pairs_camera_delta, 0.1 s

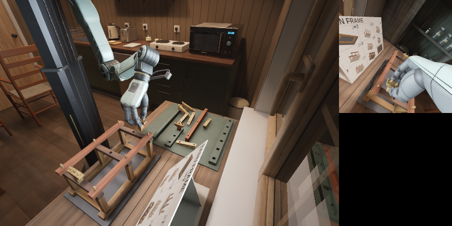R -126 32 669, 2 83 56, -52 49 -70, 12, tips 19 38 148, 31 69 150, 7 70 150, -14 45 71. Base. Camera 594, -2 -82 -57

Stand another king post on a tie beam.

position x=-40 y=+18 z=-31 rotation rx=-0.4 ry=+0.1 rz=+0.5 grip=-12 thumb thumb_x=+2 thumb_y=+21 thumb_z=-7 index index_x=-2 index_y=-12 index_z=-4 middle middle_x=+0 middle_y=-10 middle_z=-4 ring ring_x=+0 ring_y=+1 ring_z=+0 | base forward=+0 left=+0 turn_left=+0.0
